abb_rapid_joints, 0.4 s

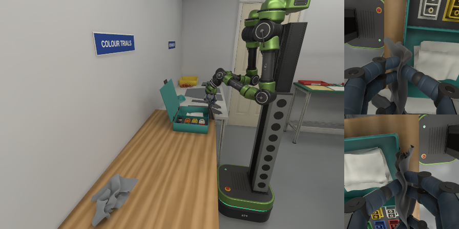R joints -35 -17 126 -20 -74 -144, 366 -56 1021, 0 6 -100, -100 0 0, 0, tips 0 -7 142, 12 11 145, -12 10 145. L joints -39 -15 124 -22 -75 -141, 366 36 1020, 0 -5 -100, 100 -1 0, 0, tips 0 8 142, 12 -11 145, -12 -9 145. Torso joints 799. Base. Camera 384 1431 1494, 19 -90 -38, -98 -20 0
T_ROB_R: MoveAbsJ [-35.4,-17.0,125.6,-20.5,-74.1,-143.9], vmax, fine, tool0;
T_ROB_R: g_MoveTo 0.3;
T_ROB_R: Set_thumb [0.0,-7.0,142.2];
T_ROB_R: Set_index [11.5,11.2,145.0];
T_ROB_R: Set_middle [-11.5,9.5,144.6];
T_ROB_L: MoveAbsJ [-38.7,-15.0,123.9,-22.2,-75.5,-141.4], vmax, fine, tool0;
T_ROB_L: g_MoveTo 0.3;
T_ROB_L: Set_thumb [0.0,7.5,141.9];
T_ROB_L: Set_index [11.5,-10.6,144.9];
T_ROB_L: Set_middle [-11.5,-9.2,144.6];
Set_torso [798.6];
Set_base [0.0,0.0,0.0];

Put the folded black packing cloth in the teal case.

T_ROB_R: MoveAbsJ [-29.8,-10.8,118.2,-17.0,-71.7,-148.8], vmax, fine, tool0;
T_ROB_R: g_MoveTo 0.1;
T_ROB_R: Set_thumb [0.0,6.8,135.2];
T_ROB_R: Set_index [11.5,-0.7,139.9];
T_ROB_R: Set_middle [-11.5,-1.2,140.1];
T_ROB_L: MoveAbsJ [-33.0,-9.3,116.5,-18.8,-72.6,-146.2], vmax, fine, tool0;
T_ROB_L: g_MoveTo 0.0;
T_ROB_L: Set_thumb [0.0,-5.3,135.7];
T_ROB_L: Set_index [11.5,0.8,140.5];
T_ROB_L: Set_middle [-11.5,2.0,139.3];
Set_base [0.0,-0.1,0.0];
